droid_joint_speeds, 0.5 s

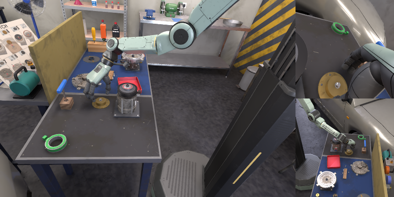R joints 9 28 48 38 -66 -82, 660 32 59, -1 1 -100, 50 87 0, 70, tips 19 11 149, 31 100 150, 8 101 150, -13 48 80. Torso joints 837. Base. Camera 291 645 582, 14 -78 -61, -96 -25 9

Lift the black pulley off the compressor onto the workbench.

[0.00, -0.16, 0.79, -0.11, -0.51, 0.38, 0.38, 0.000, -0.003, 0.000, 0.000, 0.005, 0.000, 0.000, 0.003, 0.000, 0.000, 0.000, 0.000, 0.000, 0.000, 0.000, 0.000]
